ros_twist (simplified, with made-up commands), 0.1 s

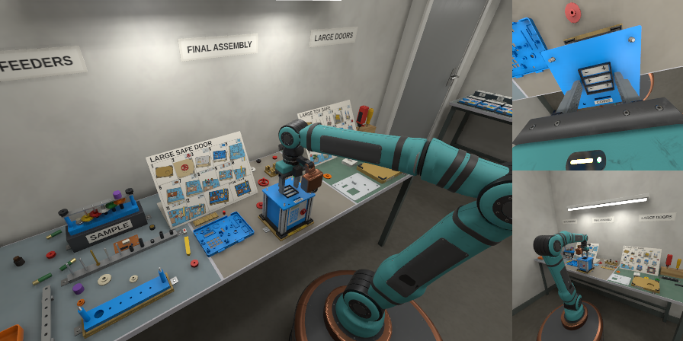R 437 21 174, 0 0 -100, -24 -97 0, 60. Base. Camera 13 672 771, 56 -61 -56, -73 -68 1

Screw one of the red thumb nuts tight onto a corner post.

twist: {linear: {x: 0.128, y: -0.138, z: 0.081}, angular: {x: 0.00, y: 0.00, z: -0.44}}
gripper: {position: 0.036}
cmd_vel: {linear: {x: 0.000, y: 0.000}, angular: {z: 0.00}}
